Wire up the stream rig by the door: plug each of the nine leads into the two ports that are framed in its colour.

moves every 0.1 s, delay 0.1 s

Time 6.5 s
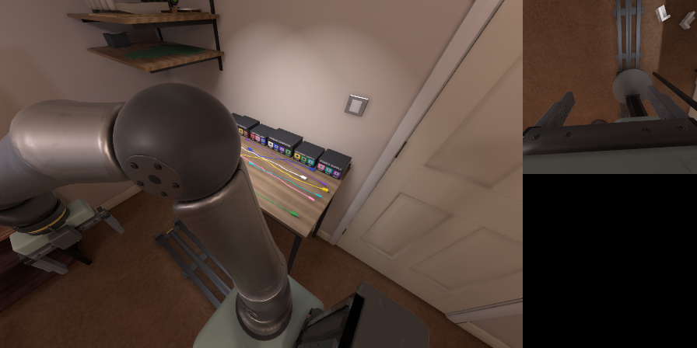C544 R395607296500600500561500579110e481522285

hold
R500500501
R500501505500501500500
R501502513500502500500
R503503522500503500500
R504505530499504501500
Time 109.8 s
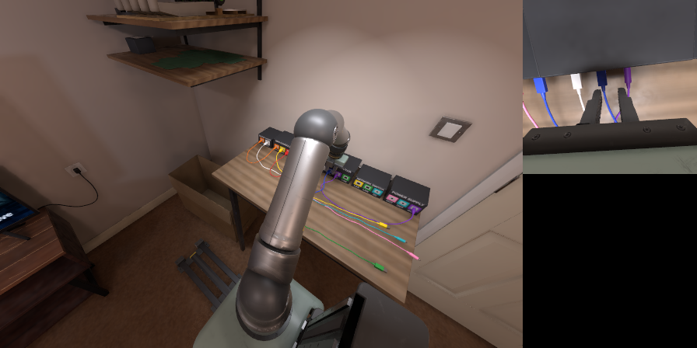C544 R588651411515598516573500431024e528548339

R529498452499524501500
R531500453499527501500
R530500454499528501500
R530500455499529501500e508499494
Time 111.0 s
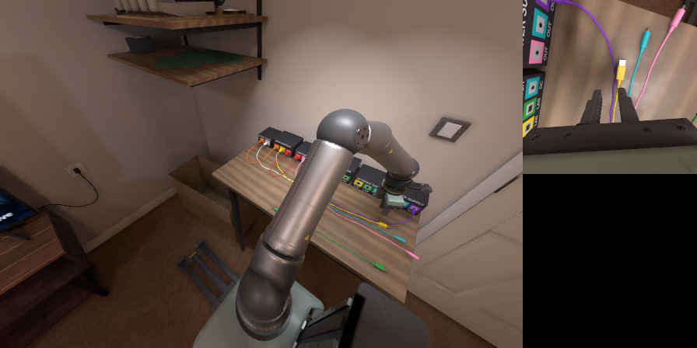C544 R626654350516599494465500406024e543550332

R507509488
R503504496
hold
R500500500
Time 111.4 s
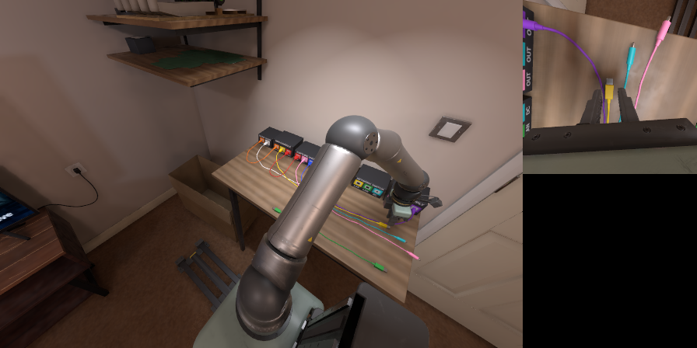C544 R629658346516599494463500407024e545551332

hold
R499506501499504500500
R496516504499510500500
R496523505500511500500
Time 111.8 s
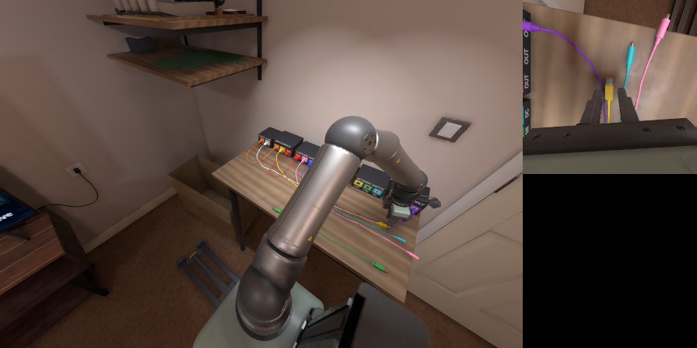C544 R628662347515598492454500411024e546553334

R497523502500507500500
R499517500
R499508501
hold
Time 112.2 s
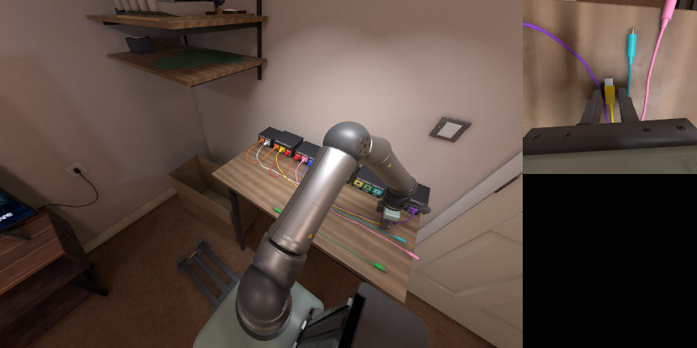C544 R627668347515598491451500413024e547557337

hold
R500500500500500500476
hold
hold
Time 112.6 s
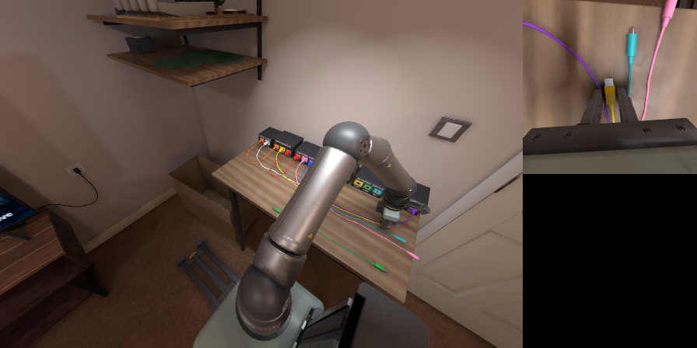C544 R627668347515598491451500413014e547557337

hold
hold
hold
R498491504500499500500
R496480510500496500500
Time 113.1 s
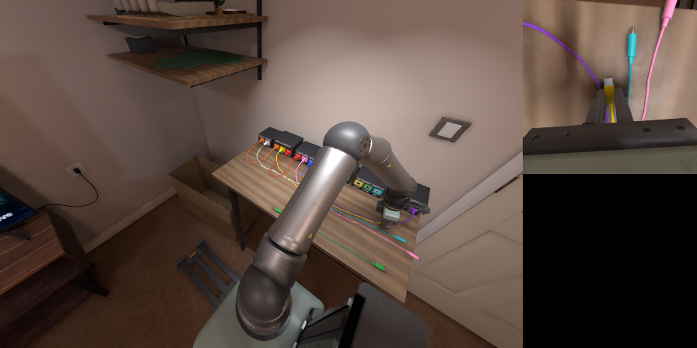C544 R627665348515598491452500412014e546556337

R494473518500487499500
R491472524500476500500
R488480529500470500500
R487489531500468500500
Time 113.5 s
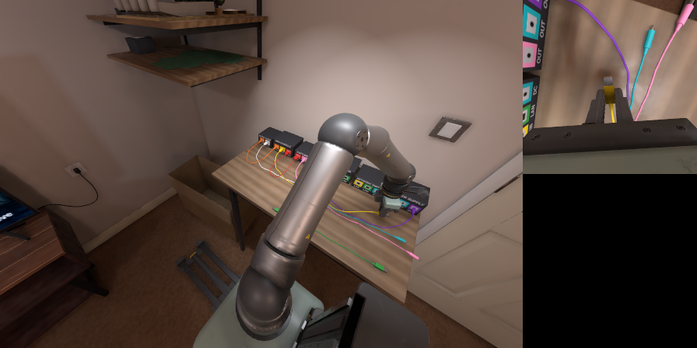C544 R623656358518598497481500402014e541549334

R487496532500467500500
R488499531500467500500
R488500530500467500500
R488500531500467500500
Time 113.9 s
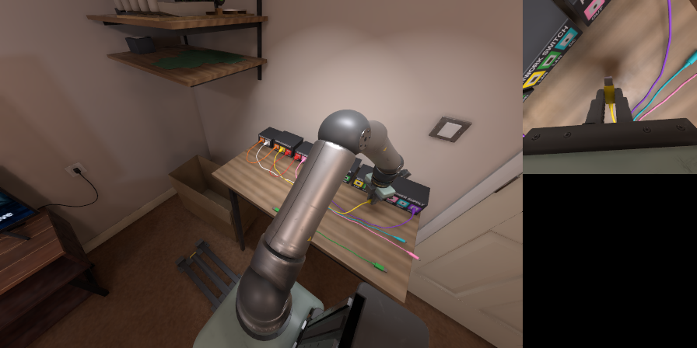C544 R617655373517598506538499408014e541548331

R487500533500467500500
R488501535500468500500
R493507535501473500500
R500512533501481500500
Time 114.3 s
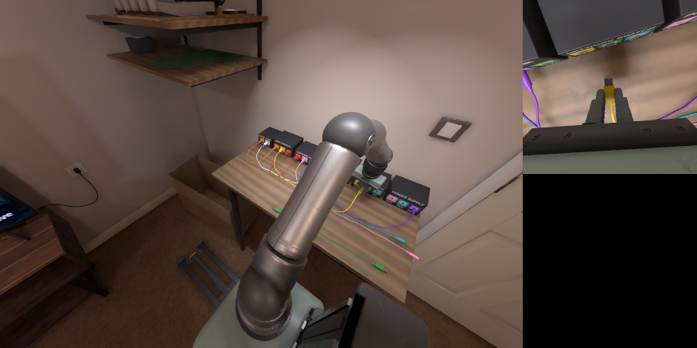C544 R613656387513598513572499430014e545550332

R505514525500490500500
R506512515
R504506506
R501502501501500500500
